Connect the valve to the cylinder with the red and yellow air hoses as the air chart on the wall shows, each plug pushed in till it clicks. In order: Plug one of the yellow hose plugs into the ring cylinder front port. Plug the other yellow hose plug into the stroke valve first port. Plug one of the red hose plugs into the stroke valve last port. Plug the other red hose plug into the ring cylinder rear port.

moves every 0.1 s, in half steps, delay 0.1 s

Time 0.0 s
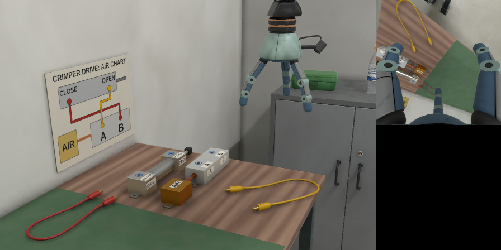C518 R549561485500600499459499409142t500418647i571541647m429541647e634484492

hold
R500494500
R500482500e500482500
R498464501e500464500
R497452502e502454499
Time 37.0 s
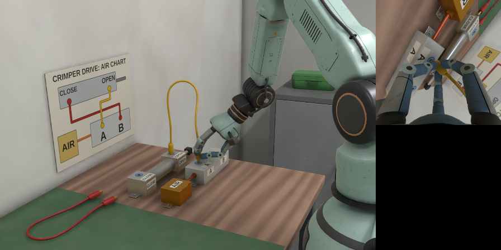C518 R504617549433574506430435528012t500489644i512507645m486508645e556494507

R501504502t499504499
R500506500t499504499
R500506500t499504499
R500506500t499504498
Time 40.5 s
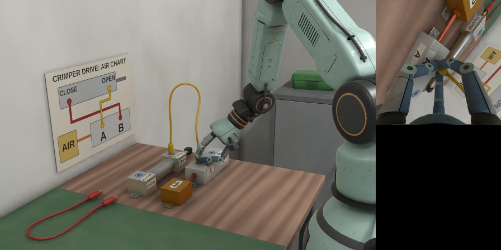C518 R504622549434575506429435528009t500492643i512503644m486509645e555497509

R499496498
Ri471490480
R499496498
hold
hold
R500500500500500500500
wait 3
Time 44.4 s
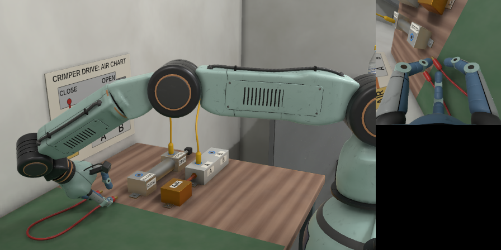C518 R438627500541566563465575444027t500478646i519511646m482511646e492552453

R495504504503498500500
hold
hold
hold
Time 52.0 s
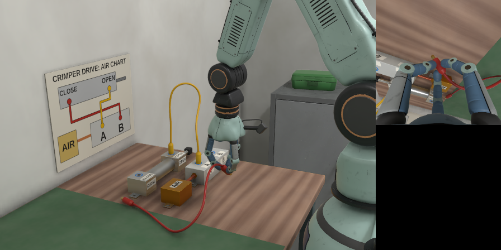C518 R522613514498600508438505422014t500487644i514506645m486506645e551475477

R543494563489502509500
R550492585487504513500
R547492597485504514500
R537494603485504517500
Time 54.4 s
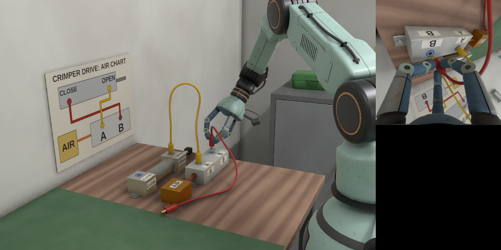C518 R515614572445577467445437445014t500486644i514505645m486506644e563516524

R501504504489500496500
R501506504486500495500m509496496
R501506502488500497500
R501506502i489501496
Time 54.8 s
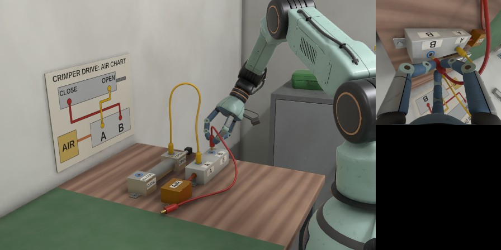C518 R515615573447576461444435449014t500486644i514505645m486506644e562521526

R500506500497500500500
R500506500
R500506500
R500506500
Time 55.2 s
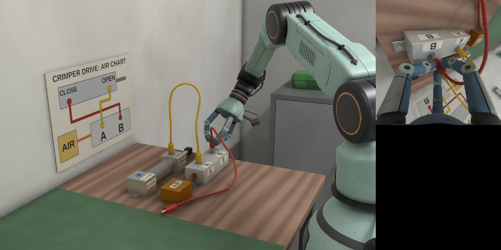C518 R515617573448575459444434451014t500486644i514506645m485506644e562523527

R500506500i489500495
R500506500
R500508500i490499495
R500510500t500499501
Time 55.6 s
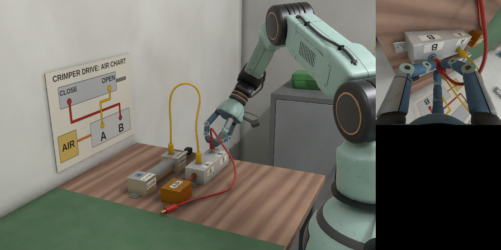C518 R515617573448575459444434450013t500487644i513507645m485506645e562523527

R500498500
Ri491497496
hold
Rt500501499
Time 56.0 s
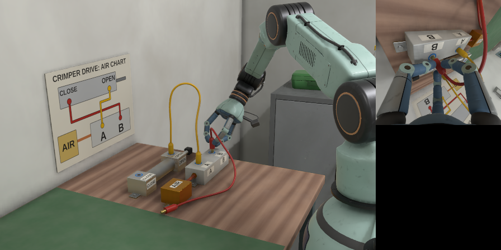C518 R515617573448575459444434451014t500486645i514506644m485506645e562523527

hold
hold
R502498499m510497496
R500494500
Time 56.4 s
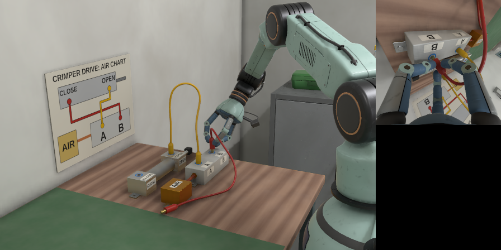C518 R515617573448575459444434451014t500486644i514506644m485506645e562523527

R497492500
R496492501t500501500
R497494500
hold
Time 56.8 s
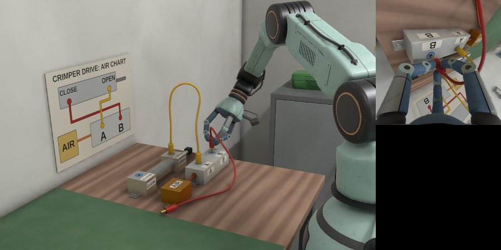C518 R514616573448575459444434451014t500486644i514506644m485506645e562522527

hold
hold
R500500500502500503500
R500502500508500507500m510497495
R502504499508500507500
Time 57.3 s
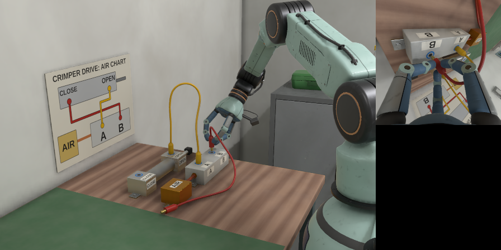C518 R514616573447575461445434449014t500486644i514506644m485506645e562521526

R502504499i491499496
R500506500500500503500
R500506500
R500506500m509497496
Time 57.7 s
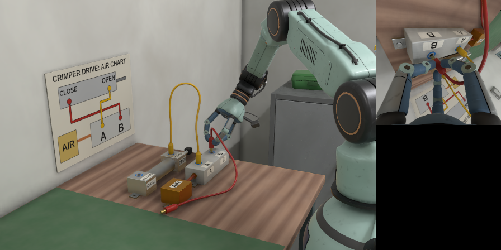C518 R514617573444574462447433448014t500486644i514506644m486506644e563521526

R500506500
R500506500
R500506500
R500506500
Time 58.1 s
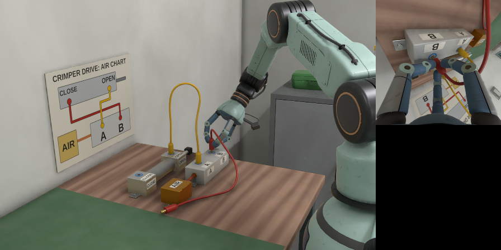C518 R514618573444574462447433448014t500486644i514506644m486506644e563522527

R497508500
R497508500
R500500500
hold
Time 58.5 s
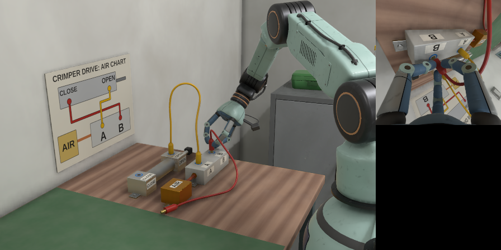C518 R514618573444574462447433448014t500487644i514507644m486506645e563522527

hold
Ri491498497
hold
hold
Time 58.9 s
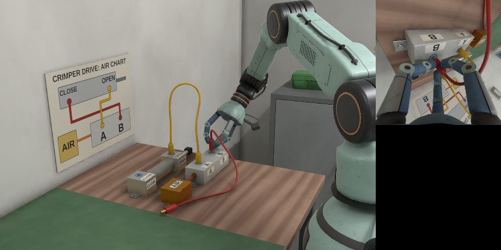C518 R515618573444574462447433448014t500486644i514506645m486506645e563522527

hold
R499502498t500504498i486496493m514494492
R499504498t500505497i485495492m515493491
R500506500
R498508501t500504498
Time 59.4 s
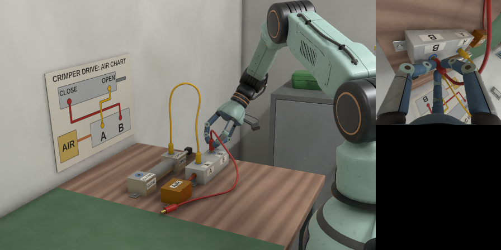C518 R514618572444574462447433448012t500487643i514506644m486506644e563522527

R498510501
hold
hold
Rm515494492
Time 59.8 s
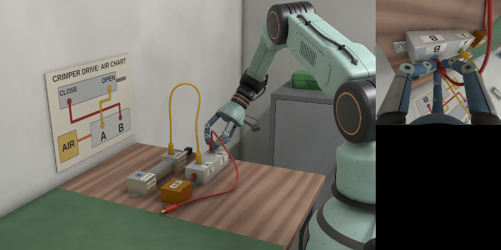C518 R514619573444574462447433448012t500487643i514506644m486505644e563523527

hold
Rt500506498i483493491m518493490
R499508498t500510495i478491486m523490485
R499512498t500511494i477490485m524489484
R499516498
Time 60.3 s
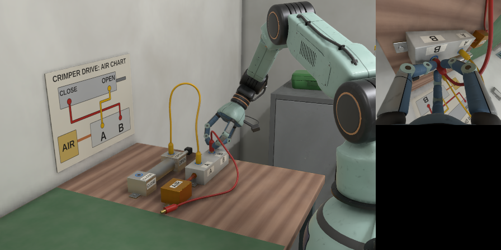C518 R515620573444574462447433448011t500489643i513506644m486506644e563523527

R499518498
R499520498t500509495
R499522498t500508496
Rt500510494i478489486m521489487
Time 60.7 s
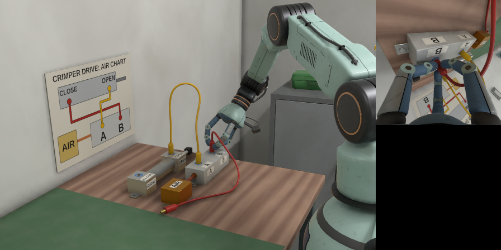C518 R515621573444574463447433448010t500490642i513506644m487506643e563524528

R496516498
hold
hold
R496506498
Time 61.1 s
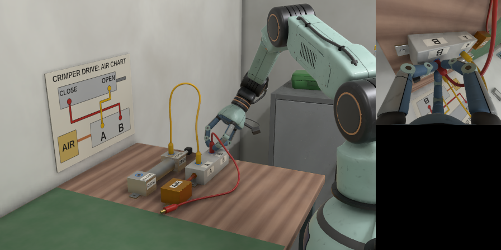C518 R515621573444574462447433448010t500490642i513507644m486507644e563524528

R496500498
R496494498
R497492500
R497492500i478491487m522491487
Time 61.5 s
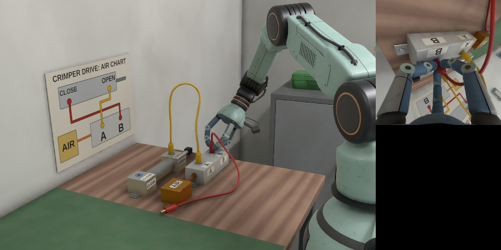C518 R515621572444574462447433448011t500488643i514504644m486504644e563523527

Rt500512493i478492487
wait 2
R500498500
R500500500t500510495i483494491m517494491
Rt500503498i494498497m506498497
Rt500499500i501500500m499500500
Rt500497500i502501500m498501500
hold
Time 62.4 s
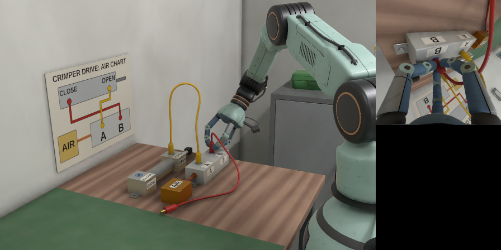C518 R514620572444574462447433448015t500486643i516504645m485504645e563523527

hold
R501500502502502499500
R509496505502508496500
R520490510504518492500t500501500
R528486514509528488500t500499501i501502500m499502500
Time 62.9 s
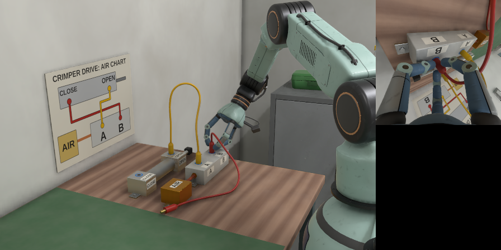C518 R516620573444576466443435450017t500485643i516505645m484505644e564520526

R534486514511534484500t500496502i502504501m498504501
R537484512510542480500t500495503i502505502m498504502
R539480508507550477500t500495503m498504502
R536476497505552474500
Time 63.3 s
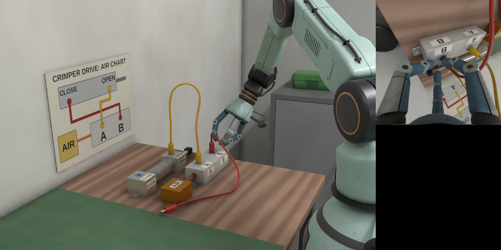C518 R523617577447584487423446465023t500481645i518509646m482509646e566506519

R530476490502552473500t500498500i501501500
R524478482500552474500i501501500m499501500
R520478477498552474500t500499500
R515478471493552475500
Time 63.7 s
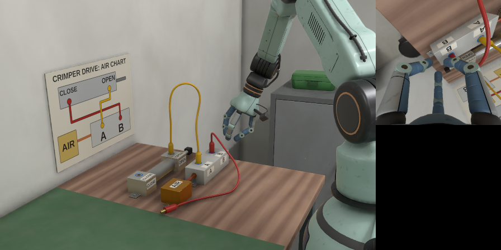C518 R530612575463593506407463499027t500479646i519510646m481510646e564493508

R510478464492552476500
R505480461490552477500
R501480456487554477500
R499482450484554479500
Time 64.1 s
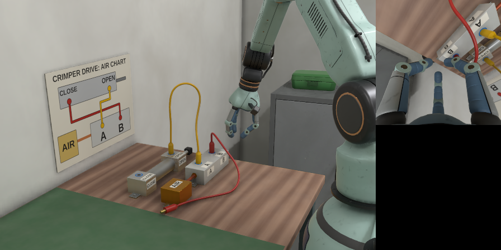C518 R533608567483598510409480537028t500478647i519511646m481511646e560486499

R495484448483554481500
R494488446481554485500
R490488445479554486500
R486492443477554487500
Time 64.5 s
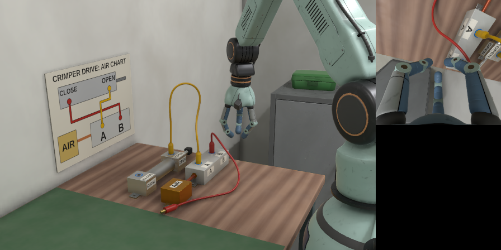C518 R532604555499600501430498572028t500478647i519511646m481511646e556483495

R483494442477554490500
R483498442477554493500
R482500443478554494500
R480504445476554496500
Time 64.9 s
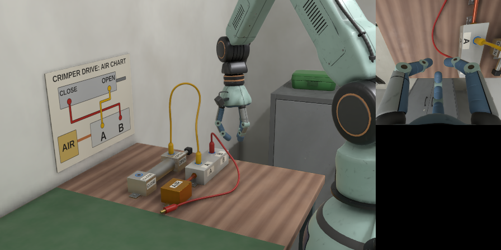C518 R529603542503599484465516592028t500478647i519511646m481511646e554483494

R478508449476552498500
R476512450474554500500
R475516451474554502500
R476518456476554506500
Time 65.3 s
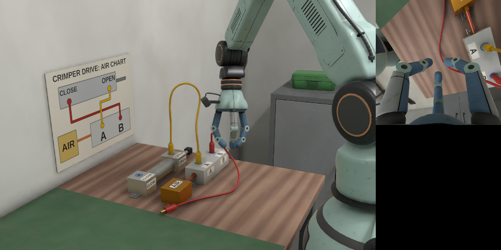C518 R524605530494594466504534594028t500478647i519511646m481511646e553485496

R477522460478552507500
R476526463478554507500
R476530466477554510500
R475534471479552512500
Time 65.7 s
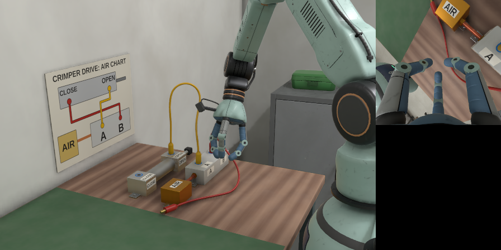C518 R518610521474587457537550579028t500478647i519511646m481511646e554488499

R476538476480554513500
R475542481481554515500
R478544484484552515500
R479542489487546515500
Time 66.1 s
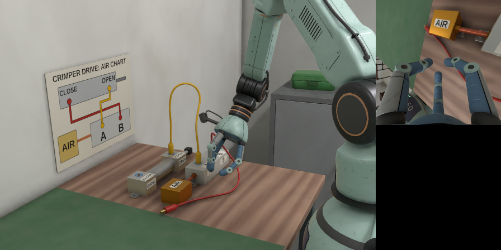C518 R512618516449576460557565550028t500478647i519511646m481511646e554494506

R482538493488540514500
R488530497491532512500
R490524500495524509500
R494512499498512504500
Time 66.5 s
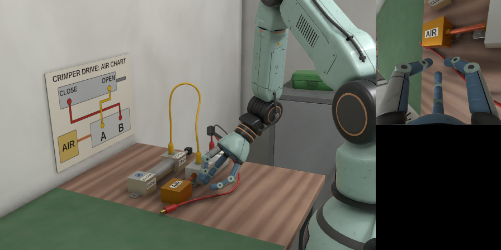C518 R508626515433568471562573528028t500478647i519511646m481511646e554500511

hold
R500500500
R500500500500500500500
R497502500
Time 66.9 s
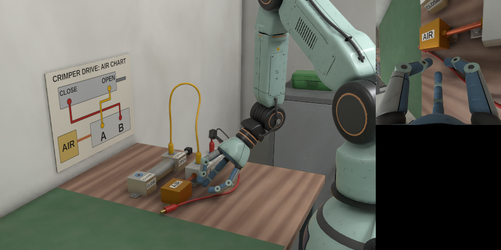C518 R507627515431567473562574525028t500478647i519511646m481511646e554501512

R487506493498496501500
R475512487498494501500
R473520488500494500500
R480524490t500505500i496498500m504498500
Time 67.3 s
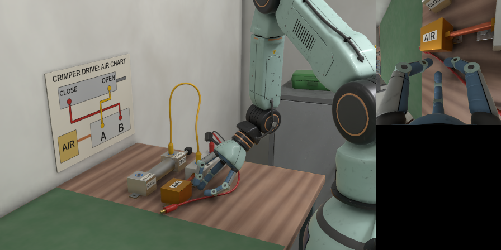C518 R503629513432567470561575527028t500478647i519511646m481511646e550503512

R491524495
R496518498t500505500i496498500m504498500
R499512498t500505500i496498500m504498500
R500506500t500505500i496498500m504498500
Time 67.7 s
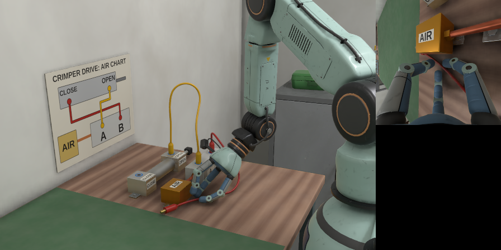C518 R502633512432567470561575527017t500484647i515508647m485509647e548507513

Rt500505500i496498500m504498500
R500502500500498500500t500505500i496498500m504497500
R509500495501494502500t500505500i496498500m504497500
R520500487501488502500t500505500i496497500m504497500
